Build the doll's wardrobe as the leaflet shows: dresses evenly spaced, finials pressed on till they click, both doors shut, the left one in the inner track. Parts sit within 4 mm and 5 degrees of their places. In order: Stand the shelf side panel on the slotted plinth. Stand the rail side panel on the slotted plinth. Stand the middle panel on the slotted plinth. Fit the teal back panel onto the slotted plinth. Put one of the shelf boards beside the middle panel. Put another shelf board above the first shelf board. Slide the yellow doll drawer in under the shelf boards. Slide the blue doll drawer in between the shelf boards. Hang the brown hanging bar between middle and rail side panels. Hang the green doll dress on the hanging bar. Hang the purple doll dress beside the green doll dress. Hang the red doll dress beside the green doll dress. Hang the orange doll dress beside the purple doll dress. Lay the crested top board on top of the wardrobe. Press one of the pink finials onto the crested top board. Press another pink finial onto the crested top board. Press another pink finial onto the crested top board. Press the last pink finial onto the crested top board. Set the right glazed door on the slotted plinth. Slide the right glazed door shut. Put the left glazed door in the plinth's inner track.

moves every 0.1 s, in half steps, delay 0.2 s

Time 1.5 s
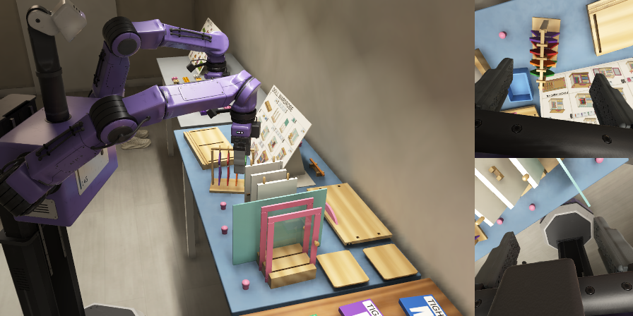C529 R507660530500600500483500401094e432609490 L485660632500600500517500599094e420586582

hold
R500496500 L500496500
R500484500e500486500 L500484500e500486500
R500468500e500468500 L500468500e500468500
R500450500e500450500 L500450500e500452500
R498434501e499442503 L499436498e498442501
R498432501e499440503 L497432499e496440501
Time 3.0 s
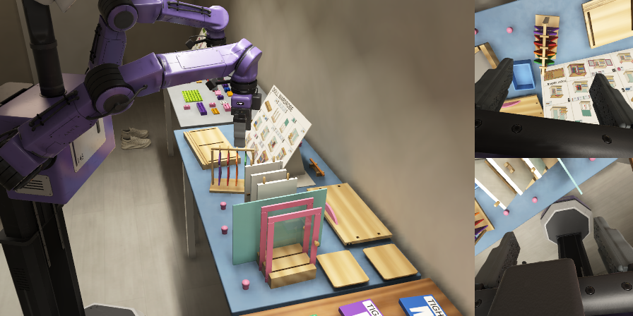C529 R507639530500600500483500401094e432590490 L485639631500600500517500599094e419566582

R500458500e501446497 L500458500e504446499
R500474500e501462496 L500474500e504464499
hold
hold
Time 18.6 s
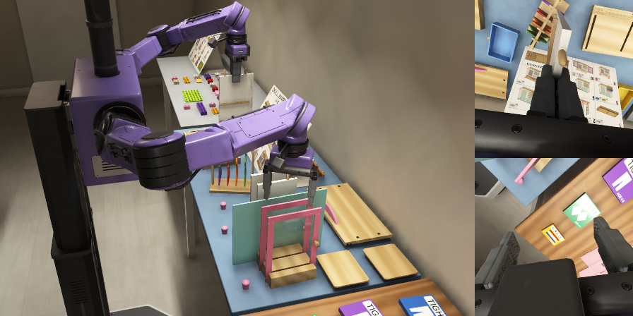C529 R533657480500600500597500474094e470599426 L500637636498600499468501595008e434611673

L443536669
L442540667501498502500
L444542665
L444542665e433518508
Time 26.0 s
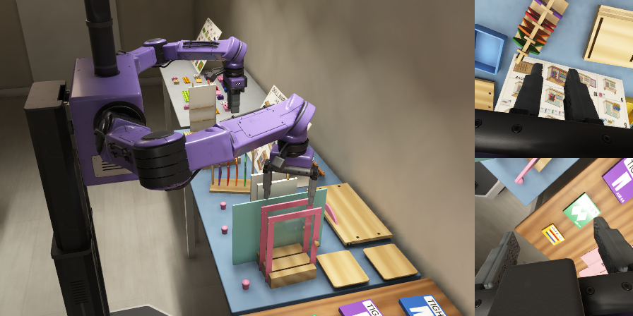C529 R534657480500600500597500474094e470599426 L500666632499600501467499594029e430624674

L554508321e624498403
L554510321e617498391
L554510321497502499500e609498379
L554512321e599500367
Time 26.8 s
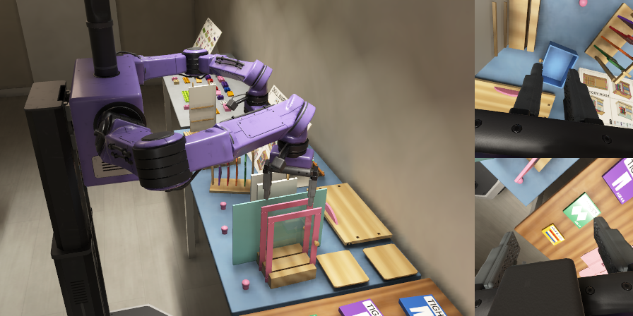C529 R534657480500600500597500474094e470599426 L518669577499600500468499595029e468624643

L552508335e530496325
L543506363e514500348
L533504398
L519504439
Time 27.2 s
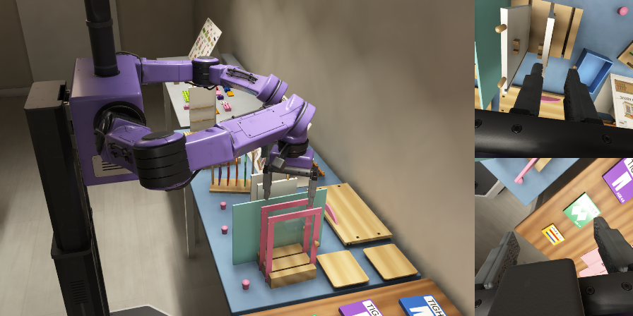C529 R534657480500600500597500474094e470599426 L527670550499600501469499595029e477624617

L511502471
hold
hold
hold
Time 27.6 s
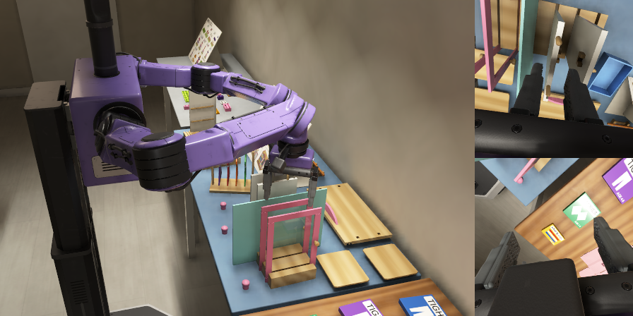C529 R533657480500600500597500474094e470599426 L531671537499600501469499595029e478623601

hold
L501514502
L501532502
L501552502499502498500
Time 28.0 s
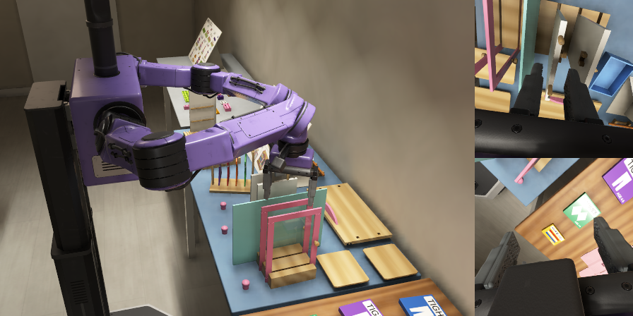C529 R534657480500600500597500474094e470599426 L531671537500600500469500595029e478623601

L501564502
L501566502e497536503
L499558503e496538501
L499540503e498524501
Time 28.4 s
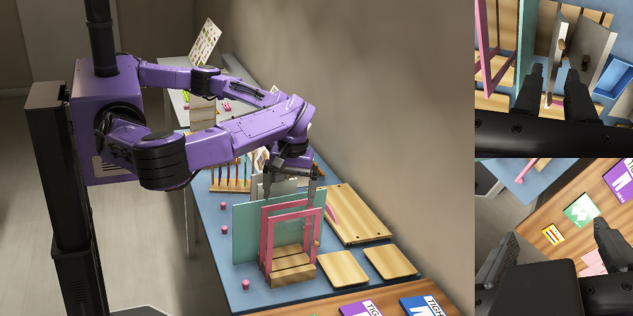C529 R533657480500600500597500474094e470599426 L532677537500600500469500595029e477626601

Le498516501
hold
hold
hold
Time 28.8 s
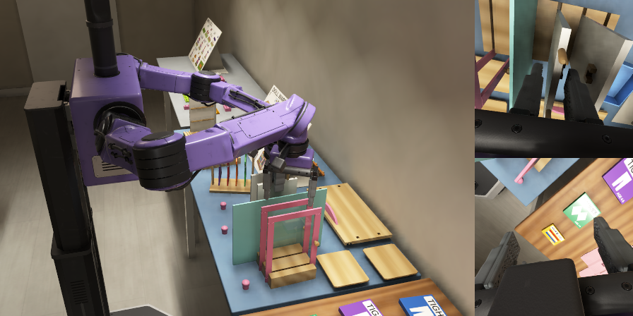C529 R534657480500600500597500474094e470599426 L532685537500600500470500595029e477630601

L500500500498500501471
hold
hold
L500498500500500500500
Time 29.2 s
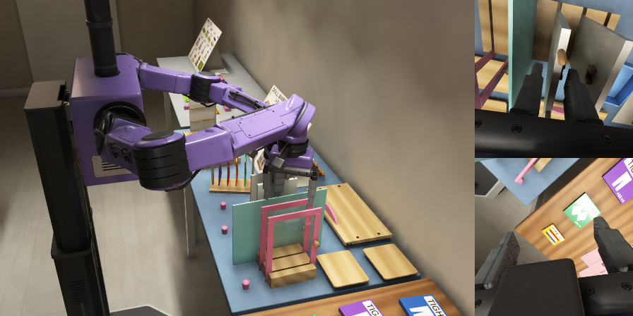C529 R533657480500600500597500474094e470599426 L531685537500600500470500595028e477631601

hold
hold
hold
hold
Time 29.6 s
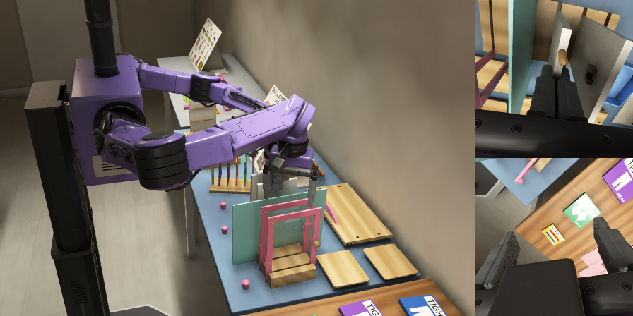C529 R534657480500600500597500474094e470599426 L532685537500600500470500595008e477631601

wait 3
L497478499
L497454499
L498422501
L497398499e503450503
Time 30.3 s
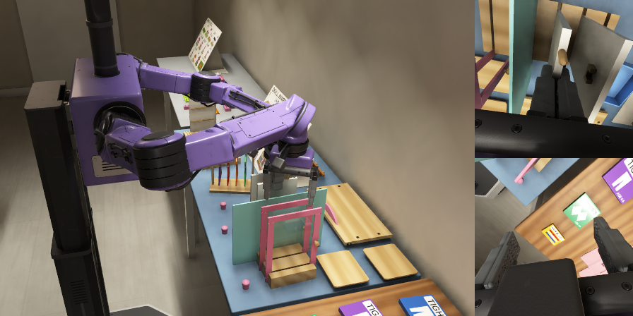C529 R534657480500600500597500474094e470599426 L531684537500600500470500595008e477631601

L488376496e505438503
L473362490e501426502
L460348488e497416505
L447338488e494408506
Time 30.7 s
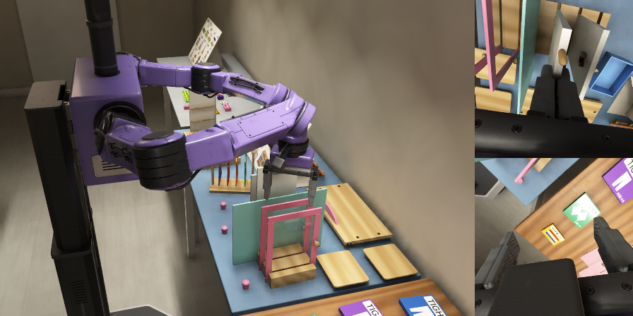C529 R534657480500600500597500474094e470599426 L531669537500600499470501595008e478623602

L441332495e488400508
L436332505e482394515
L434340524e475394532
L431350545e470398550
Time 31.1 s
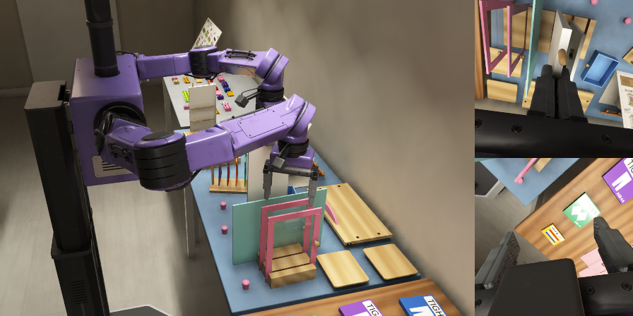C529 R534657480500600500597500474094e470599426 L523644535500600500470501595008e477610603

L432374574e469416578
L435404600e467434602
L440440630e464460630
L444468652e456482650
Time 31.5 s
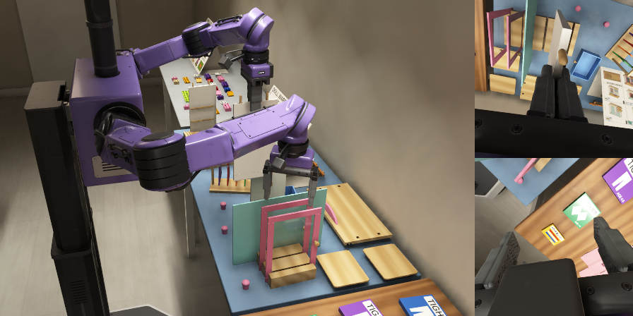C529 R534657480500600500597500474094e470599426 L513622542501600499470501595008e473594609

L447494668499498503500e448504659
L449510673e437518658
L451522675499498504500e428532651
L455530673e419540641
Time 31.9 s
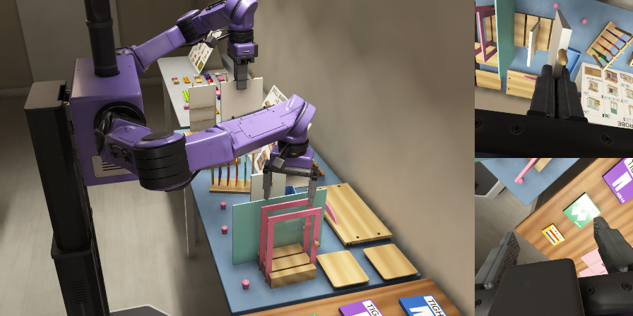C529 R534657480500600500597500474094e470599426 L504616564501600499470501595008e467590631

L457538673501498504500e409548632
L461544672e402554622
L465550672501498504500e395558609
L469556671e387556597
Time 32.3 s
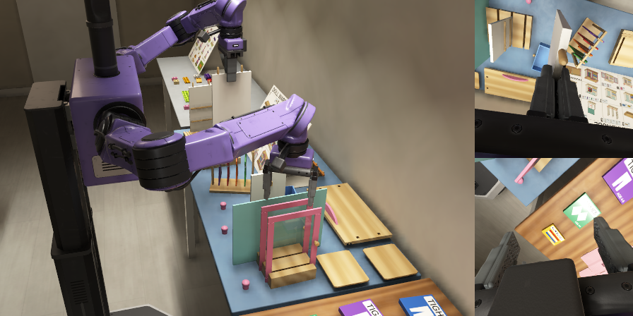C529 R534657480500600500597500474094e470599426 L497621590500600498469501595008e455596653

L475566669501498504500e385556583
L482574664499498504500e386560570
L489584660e398562553
L494592656499498504500e407568542
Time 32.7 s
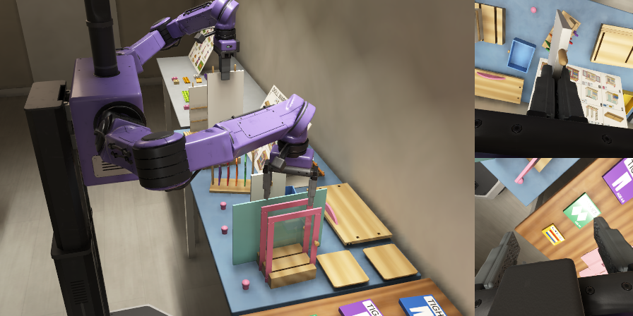C529 R533657481500600500597500474094e470599426 L492629617499600498468501595008e438604669

L499602652501498504500
L501610647501496504500
L501618641
L499622635
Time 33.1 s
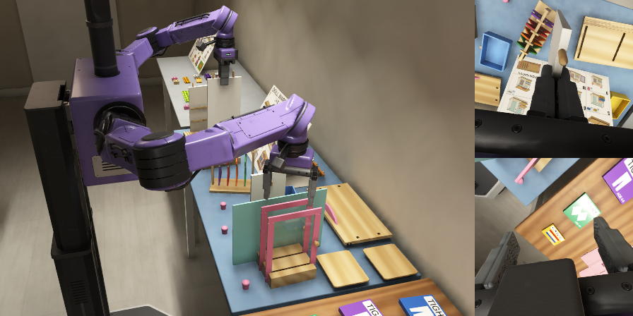C529 R533657480500600500597500474094e470599426 L491643640497600498468501595008e423615677

L498620621
L496612601
L496596571
L497578541501500502500
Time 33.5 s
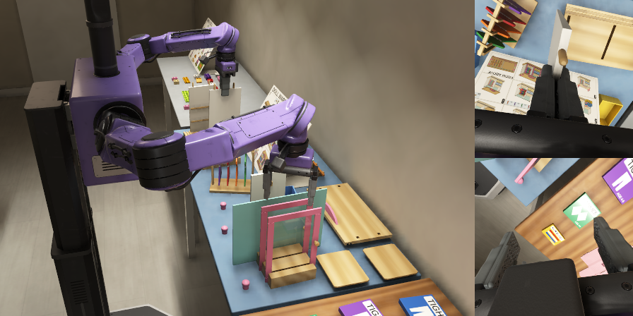C529 R533657481500600500597500474094e470599426 L491662660496600497466501594008e413621678

L498552520
L498528507
hold
hold
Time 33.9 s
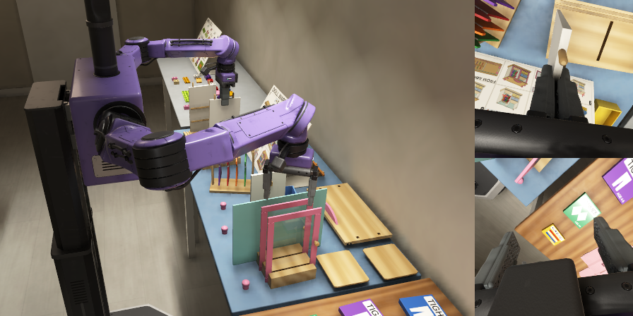C529 R534657481500600500597500474094e470599426 L490673667496600498466501594008e409623679

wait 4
L499500498
hold
hold
L500500500
hold
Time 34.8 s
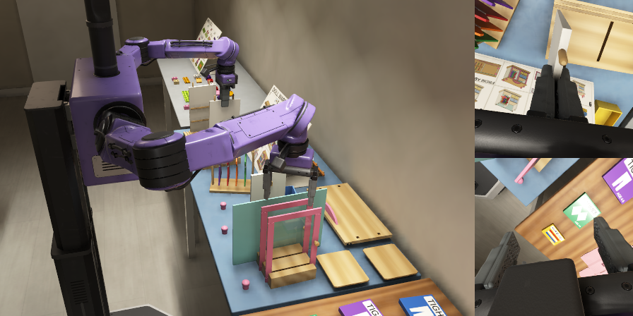C529 R533657480500600500597500474094e470599426 L490674667495600498466501594008e409624679

hold
L500500500502500499500
L500502500
L499510498
L499520498
L499526498
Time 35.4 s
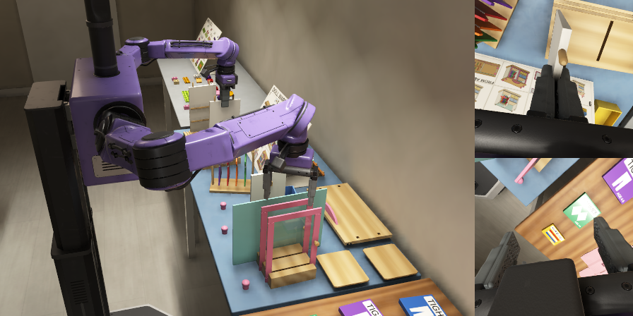C529 R534657480500600500597500474094e470599426 L490675667496600498466500594008e409624679

L500528500e497514499
L503522503
L505514503
L503508501501500497500
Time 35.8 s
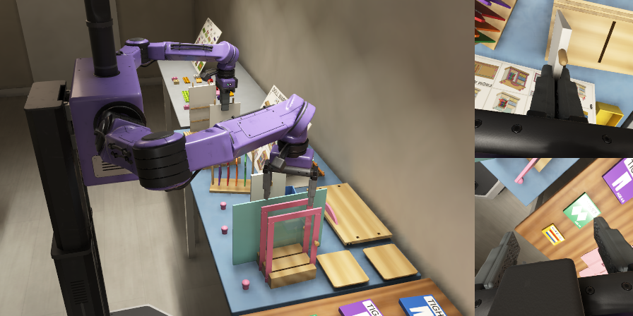C529 R534657480500600500597500474094e470599426 L490679667496600498466500594008e409624679

L497506499503500495500
L491506497504500492500
L488506496504500492500
hold
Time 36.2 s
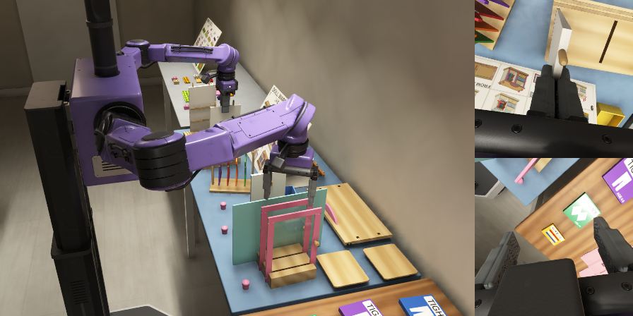C529 R534657480500600500597500474094e470599426 L490680667496600499466500594008e409626679

hold
hold
hold
hold
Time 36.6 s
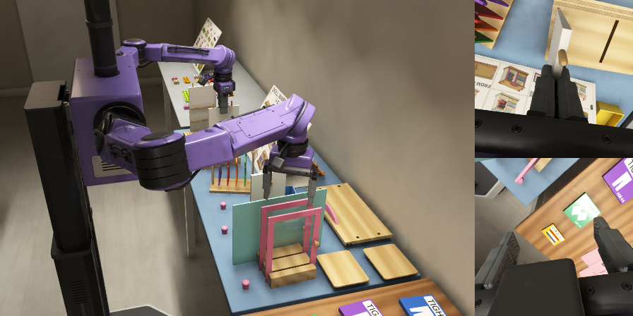C529 R533657480500600500597500474094e470599426 L489681667500600500466500594008e406625679

hold
L496506499501500497500
L496512499
L496518499
L496518499500500500510
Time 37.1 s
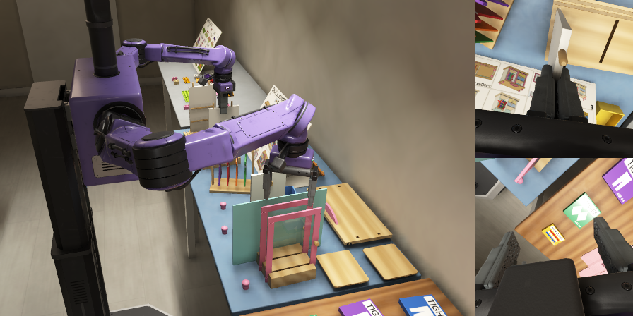C529 R533657480500600500597500474094e470599426 L489681667500600500466500594008e406625679

L497514499500500500505
L497508499
hold
hold
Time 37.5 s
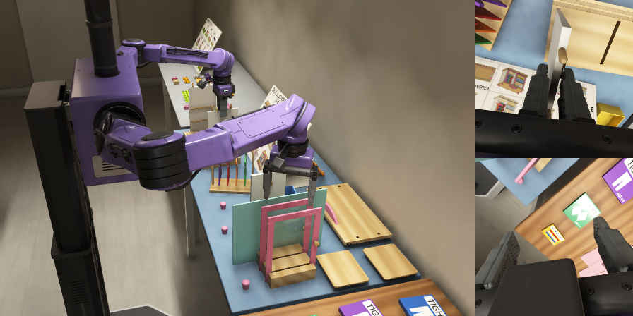C529 R533657480500600500597500474094e470599426 L488684667500600501466500594018e405625679

hold
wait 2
L500484500
L500466500
L500446500
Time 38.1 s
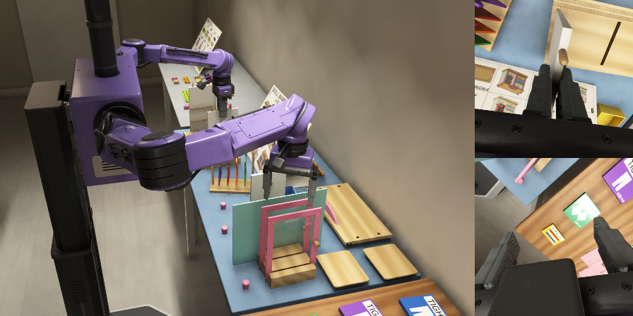C529 R533657480500600500597500474094e470599426 L488685666500600501466500594013e405625679

L501434497
L506432487499500503500
L513434470497498505500
L530442439494496508500
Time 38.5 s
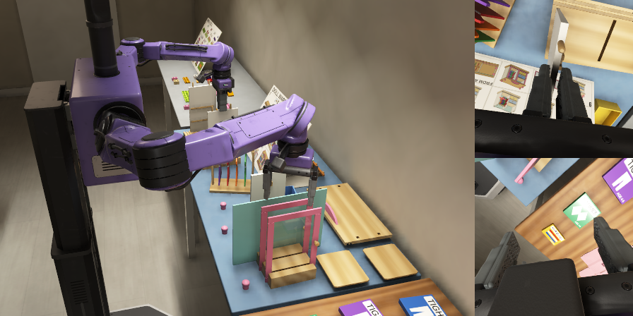C529 R533657480500600500597500474094e470599426 L488677666501600501466500594013e405624679

L547450408494494513516
L563462380492492515500e621508478
L573474359492492520500e638508466
L576486350490492520500e643502454
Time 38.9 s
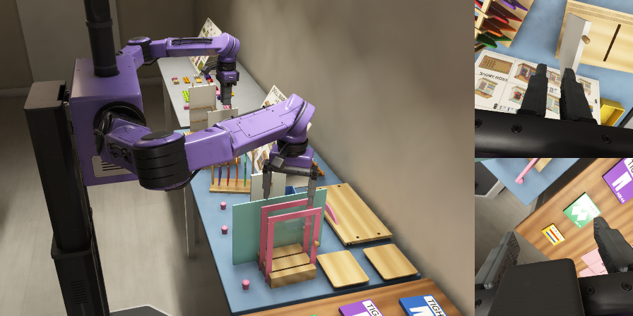C529 R533657481500600500597500474094e470599426 L493668657496600498464501593029e412623678

L577494345490492520500e643496441
Re500498500 L577500345491492518500e639494430
L577504345491492518500e636496414
L577510345492492520500e627496402
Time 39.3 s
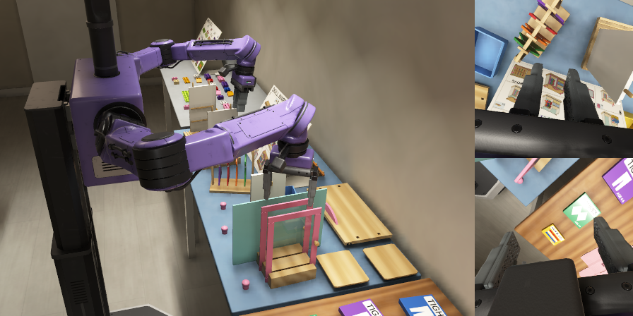C529 R534657480500600500597500474094e470600426 L505665635485599492460501592029e434624673

L579514345490490520500e619500390
L579514345492490520500e612500376
L579514345491490518500e605502361
L575514348491492518500e592500349
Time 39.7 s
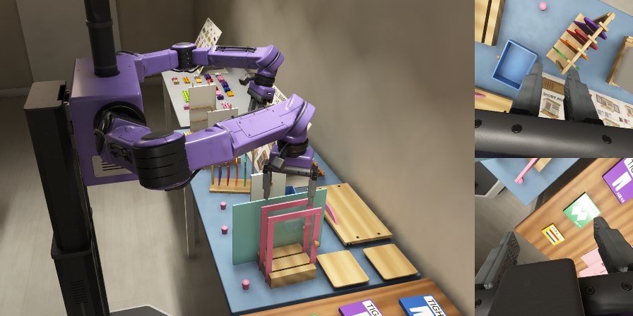C529 R533657480500600500597500474094e470599426 L518667611475596487456501590029e455623659

L570514358491492516500e576502344
L556510384494494513500
L543508414494494508500
L525506449
